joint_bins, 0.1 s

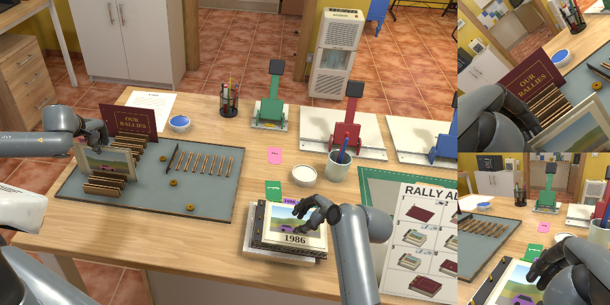R joints 35 63 -22 98 96 -63 17, 614 -215 135, -21 54 -82, 93 36 0, 36, tips 17 21 123, 26 73 125, 6 73 125, -13 40 66. L joints 35 112 -48 126 58 -48 73, 544 428 154, 7 3 -100, -93 -36 -7, 13, tips 17 -32 124, 25 -62 125, 6 -61 125, -13 -40 66. Torso joints 556. Base. Camera 12 -329 870, 66 37 -65, 50 -86 3

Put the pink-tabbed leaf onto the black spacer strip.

128 128 128 128 128 128 128 97 128 128 128 128 128 128 128 128 128 128 128 128 128 128 128 128 128 128 128 30 128 127 128 128 130 128 128 129 128 128 128 128 128 128 128 128
